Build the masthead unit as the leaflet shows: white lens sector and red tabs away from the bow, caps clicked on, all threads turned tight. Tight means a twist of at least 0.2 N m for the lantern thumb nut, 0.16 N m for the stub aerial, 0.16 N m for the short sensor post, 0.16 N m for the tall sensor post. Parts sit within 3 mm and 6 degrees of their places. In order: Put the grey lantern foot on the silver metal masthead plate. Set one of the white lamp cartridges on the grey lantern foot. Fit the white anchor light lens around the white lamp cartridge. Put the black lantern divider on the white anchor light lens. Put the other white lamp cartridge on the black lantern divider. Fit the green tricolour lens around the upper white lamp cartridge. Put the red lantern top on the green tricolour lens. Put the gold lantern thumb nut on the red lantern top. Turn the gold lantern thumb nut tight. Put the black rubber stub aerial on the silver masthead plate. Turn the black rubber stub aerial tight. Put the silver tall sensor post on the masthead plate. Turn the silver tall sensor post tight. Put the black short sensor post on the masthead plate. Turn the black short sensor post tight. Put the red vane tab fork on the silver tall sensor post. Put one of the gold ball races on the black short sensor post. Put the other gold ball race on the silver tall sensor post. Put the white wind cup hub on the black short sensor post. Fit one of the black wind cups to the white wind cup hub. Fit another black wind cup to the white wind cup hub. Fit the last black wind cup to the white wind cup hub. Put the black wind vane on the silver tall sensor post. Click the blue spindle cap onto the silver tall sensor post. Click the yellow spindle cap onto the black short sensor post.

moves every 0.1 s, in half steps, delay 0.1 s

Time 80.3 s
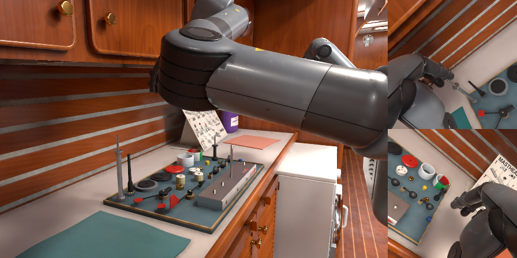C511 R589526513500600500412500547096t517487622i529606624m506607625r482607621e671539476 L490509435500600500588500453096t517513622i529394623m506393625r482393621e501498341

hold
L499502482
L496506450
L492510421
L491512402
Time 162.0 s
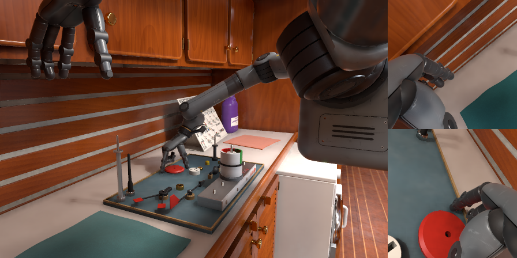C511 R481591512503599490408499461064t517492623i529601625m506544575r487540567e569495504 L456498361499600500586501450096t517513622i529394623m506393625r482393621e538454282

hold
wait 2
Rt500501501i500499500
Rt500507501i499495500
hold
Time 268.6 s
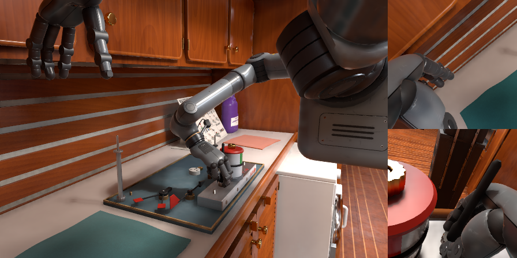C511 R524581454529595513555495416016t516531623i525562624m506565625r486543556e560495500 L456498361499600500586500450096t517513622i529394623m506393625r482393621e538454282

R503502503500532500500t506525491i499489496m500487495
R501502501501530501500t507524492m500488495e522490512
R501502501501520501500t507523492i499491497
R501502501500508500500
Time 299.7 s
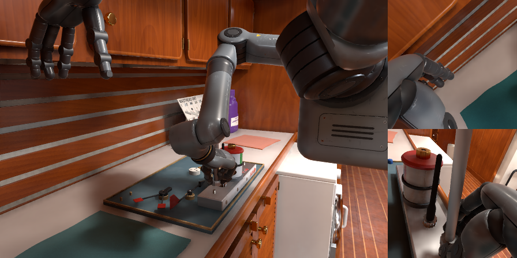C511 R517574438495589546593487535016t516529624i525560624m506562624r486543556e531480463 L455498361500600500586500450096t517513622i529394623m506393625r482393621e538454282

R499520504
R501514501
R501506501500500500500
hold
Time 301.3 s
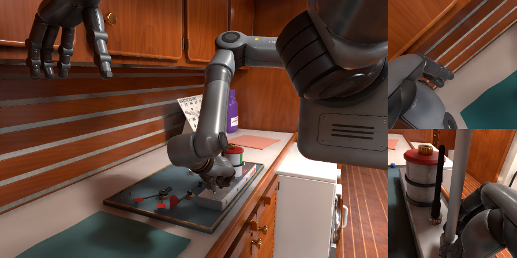C511 R517578439495587550593485534016t516529624i525560624m506562624r486543556e529483459 L455498361500600500586500450096t517513622i529394623m506393625r482393621e538454282

hold
R501498501
R501490501494500500500
R501480499487500502500
R504476493482500502500
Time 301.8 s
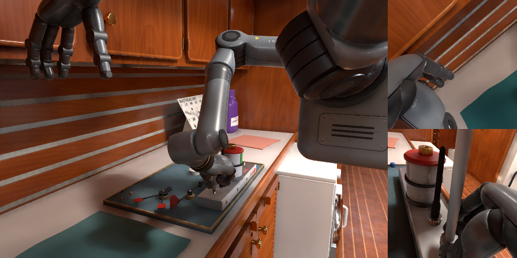C511 R517577439495588547593486535016t516529624i525560624m506562624r486543556e529482460 L455498360500600500586500450096t517513622i529394623m506393625r482393621e538454282

R508480486479500502500
R511488480477500501500
R511494480480500501500
R507498487
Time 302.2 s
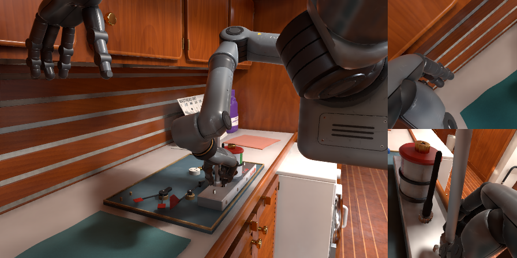C511 R518574435494594533593493536016t516529624i525560624m506562624r486543556e532478467 L455498361500600500586500450096t517513622i529394623m506393625r482393621e538454282

R501500496497500500500
hold
hold
R495500506511500500500
R489500512524500498500
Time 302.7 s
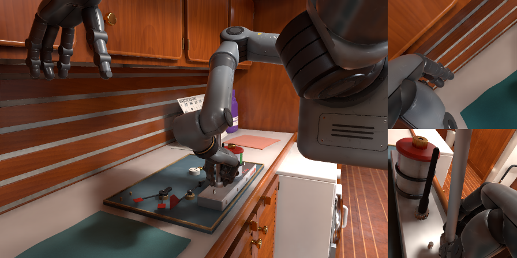C511 R519574434493595531593495537016t516529624i525560624m506562624r486543556e533478468 L455498361500600500586500450096t517513622i529394623m506393625r482393621e538454282

R488504513530500498500
R489508512528500499500e482514455
R493516507517500499500e488514469
R496520504e492514482
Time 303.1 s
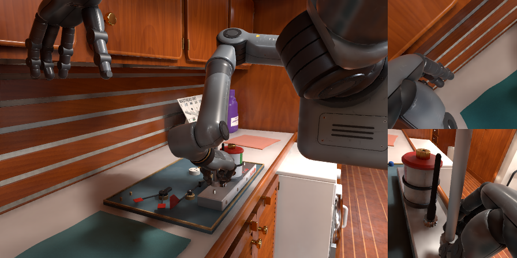C511 R517575438495588548593486535016t516529624i525560624m506562624r486543556e529481460 L455498361500600500586500450096t517513622i529394623m506393625r482393621e538454282

R500514503e497510494
R501504501500498500500
hold
hold
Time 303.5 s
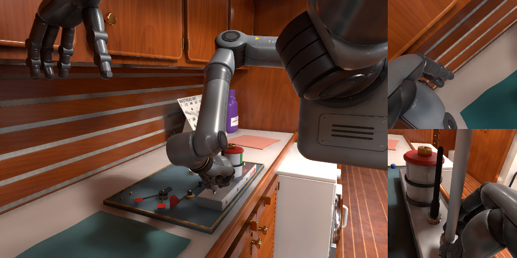C511 R516577438495586550593485535016t516529624i525560624m506562624r486543556e528483458 L455498361500600500586500450096t517513622i529394623m506393625r482393621e538454282

R500500500
R500502500t500518494i500497499m500487494
R501504501
R501504501
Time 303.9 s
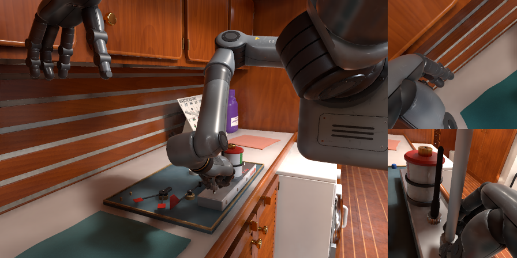C511 R516578438495586550592485535016t516529624i525560624m506562624r486543556e528483458 L455498360500600500586500450096t517513622i529394623m506393625r482393621e538454282

R500504500
hold
R501502499
R501504499
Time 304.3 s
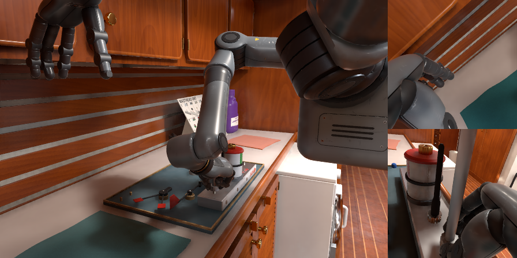C511 R516578438495586550592485535015t516529623i525560624m506563625r486543556e528483458 L455498361500600500586500450096t517513622i529394623m506393625r482393621e538454282

R500500500
R500498500
hold
hold
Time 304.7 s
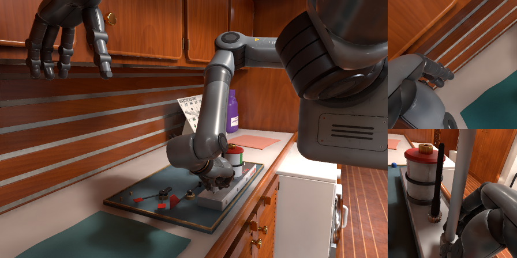C511 R516579438495586550592485535015t516529623i525560624m506563625r486543556e528483458 L455498361500600500586500450096t517513622i529394623m506393625r482393621e538454282

hold
hold
R500490500494500500500
R501480499487500502500
R507476496482500502500
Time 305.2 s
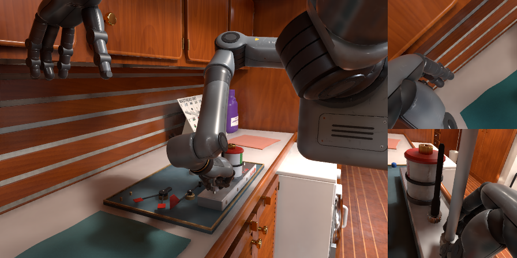C511 R516578438495587549592486535015t516529623i525560624m506563625r486543556e529483459 L455498361500600500586500450096t517513622i529394623m506393625r482393621e538454282

R511478491479500502500
R512486487479500502500
R512494484482502502500
R508498488489502500500
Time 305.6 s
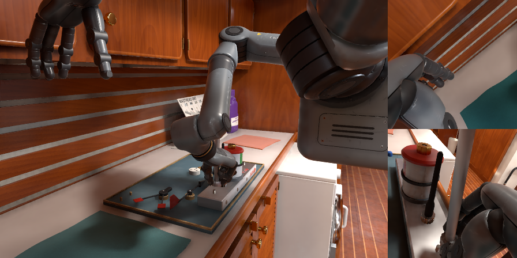C511 R518574436493593535593493537015t516529623i525560624m506563625r486543556e532478466 L455498361500600500586500450096t517513622i529394623m506393625r482393621e538454282

R503500494496500499500
Rt502517495
hold
hold
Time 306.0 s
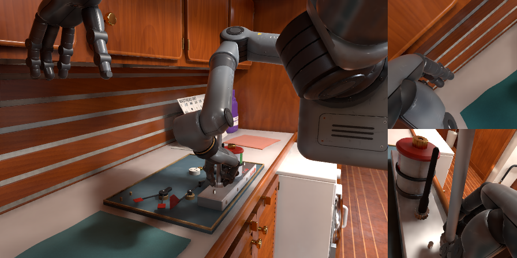C511 R519574434493595531593495537015t516529623i525560624m506563625r486543556e533478468 L455498361500600500586500450096t517513622i529394623m506393625r482393621e538454282

R500500500508500500500
R499502499514500500500
R497504494517500499500
R498504496517500499500
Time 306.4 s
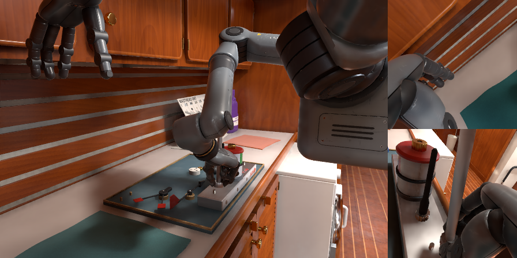C511 R519574434494593536593492537015t516529623i525560624m506563625r486543556e532479465 L455498361500600500586500450096t517513622i529394623m506393625r482393621e538454282

R498504496517500499500
R500504497518500498500e487506464
R500504497517500499500
R500504497516500498500
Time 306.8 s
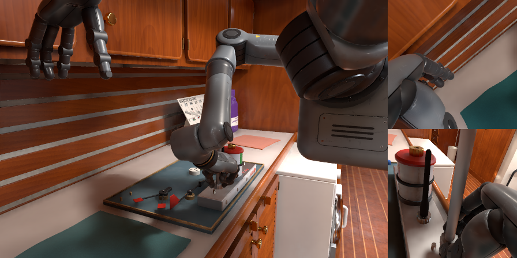C511 R518575434495588548593487535015t516529623i525560624m506563625r486543556e529481458 L455498361500600500586500450096t517513622i529394623m506393625r482393621e538454282

R500504497510500498500
hold
hold
hold
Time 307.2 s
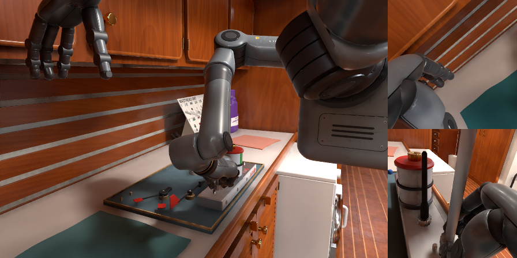C511 R518576434496584554592483534015t516529623i525560624m506563625r486543556e527483454 L455498360500600500586500450096t517513622i529394623m506393625r482393621e538454282

hold
R495500514
R488502527
R490506526
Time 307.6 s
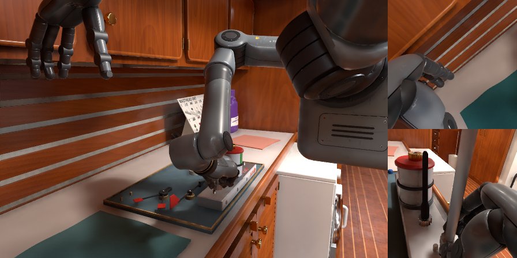C511 R518576435495584554592483534015t516529623i525560624m506563625r486543556e527483455 L455498360500600500586500450096t517513622i529394623m506393625r482393621e538454282

R495510514
R497508506
hold
hold
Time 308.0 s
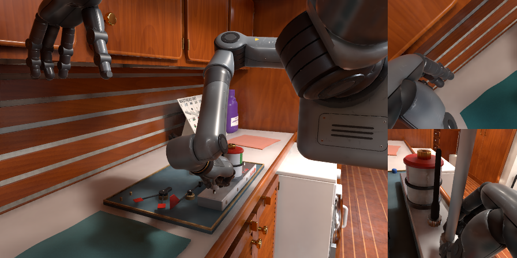C511 R516577439495584554593483534015t516529623i525560624m506563625r486543556e528484456 L455498361500600500586500450096t517513622i529394623m506393625r482393621e538454282

hold
hold
R500502500
hold
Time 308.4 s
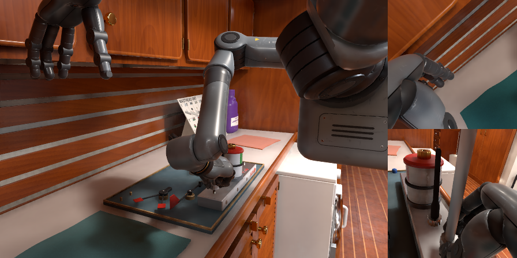C511 R516577438495584554592483534015t516529623i525560624m506563625r486543556e528484456 L455498361500600500586500450096t517513622i529394623m506393625r482393621e538454282

R500504500
hold
R501504501
R501504501
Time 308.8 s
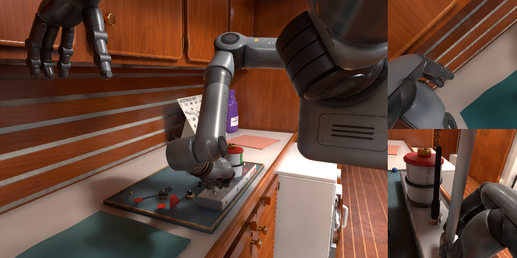C511 R516578438495584554592483534015t516529623i525560624m506563625r486543556e528484456 L455498361500600500586500450096t517513622i529394623m506393625r482393621e538454282

R500504500
R500504500
R501506499
R501510499
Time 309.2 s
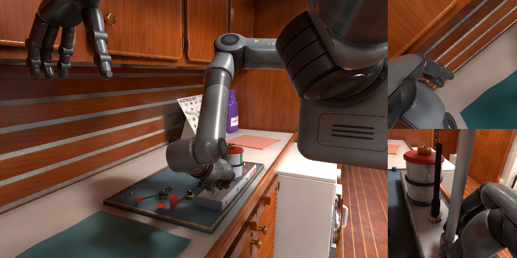C511 R516579438495584554592483534015t516529623i525560624m506563625r486543556e528485456 L455498361500600500586500450096t517513622i529394623m506393625r482393621e538454282

R500510500
R500498500
hold
hold
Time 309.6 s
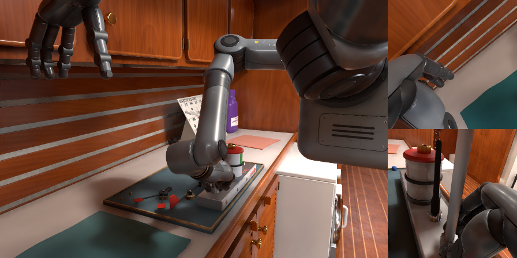C511 R516580438495584554592483534015t516529623i525560624m506563625r486543556e527486456 L455498361500600500586500450096t517513622i529394623m506393625r482393621e538454282

hold
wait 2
R499500501500524500500
R496500502500546500500
R496500502500556500500
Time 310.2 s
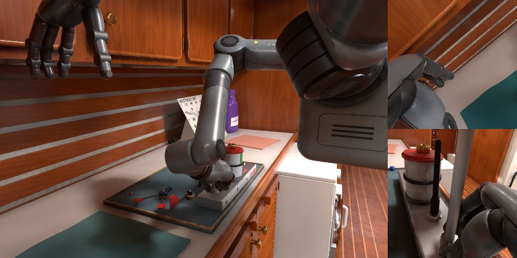C511 R516580438499584554595483528016t516529623i525560624m506563625r486543556e528487457 L455498360500600500586500450096t517513622i529394623m506393625r482393621e538454282

R496500504499556501500e504516523
R496500504499556501500
R496500504500556500500
R497500506500556500500e509508525
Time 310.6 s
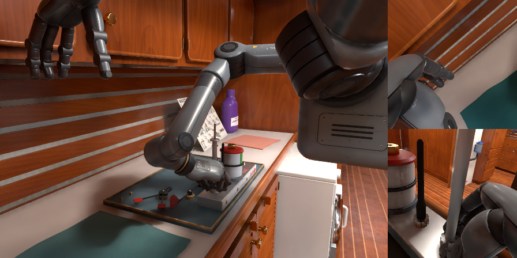C511 R516580438521584550598483487016t516529623i525560624m506563625r486543556e529490462 L455498360500600500586500450096t517513622i529394623m506393625r482393621e538454282

R497500506500556500500
R497500506501556501500
R499500507499558501500
R500500508499558501500e523500546
